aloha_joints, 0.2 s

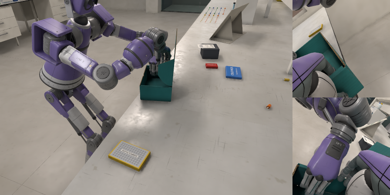R joints 95 14 -52 88 80 -81 -21, 512 79 1015, 1 6 -100, 11 99 6, 41, tips 15 19 125, 21 77 126, 4 74 125, -12 75 122. L joints 75 46 -42 109 90 -81 -36, 452 119 935, 0 0 -100, -7 100 0, 3, tips 16 -40 122, 18 -59 124, 4 -58 123, -12 -56 120. Torso joints 413. Base. Camera 807 -912 1479, -31 78 -55, 94 35 -2
[1.316, 0.808, -0.741, 1.909, 1.564, -1.421, -0.634, 0.03, 0.016, -0.040, 0.122, 0.018, -0.059, 0.124, 0.004, -0.058, 0.123, -0.012, -0.056, 0.120, 1.664, 0.251, -0.909, 1.536, 1.389, -1.415, -0.371, 0.43, 0.015, 0.019, 0.125, 0.021, 0.077, 0.126, 0.004, 0.074, 0.125, -0.012, 0.075, 0.122, 0.413, 0.000, 0.000, 0.000]

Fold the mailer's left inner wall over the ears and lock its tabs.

[1.373, 0.749, -0.756, 1.764, 1.609, -1.489, -0.795, 0.00, 0.017, -0.070, 0.107, 0.020, -0.035, 0.113, 0.005, -0.048, 0.118, -0.012, -0.054, 0.119, 1.670, 0.323, -0.902, 1.552, 1.397, -1.411, -0.354, 0.43, 0.015, 0.019, 0.124, 0.021, 0.075, 0.126, 0.004, 0.075, 0.125, -0.013, 0.074, 0.121, 0.413, 0.000, 0.000, 0.000]
